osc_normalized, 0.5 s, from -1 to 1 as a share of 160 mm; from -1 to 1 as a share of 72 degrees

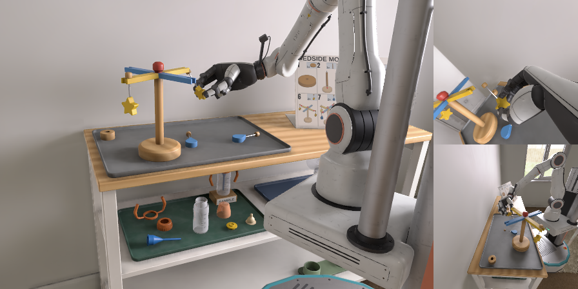R 598 4 168, 5 90 -43, 100 -6 -1, 22, tips 20 40 177, 34 82 179, 9 85 177, -15 61 79, -31 59 72. Camera -208 819 431, 62 -69 -36, -73 -68 4

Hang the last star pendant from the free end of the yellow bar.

[0.034, 0.150, 0.046, 0.199, -0.129, 0.125, 0.90, 0.000, 0.000, 0.000, 0.000, 0.000, 0.000, 0.000, 0.000, 0.000, 0.000, 0.000, 0.000, 0.000, 0.000, 0.000]
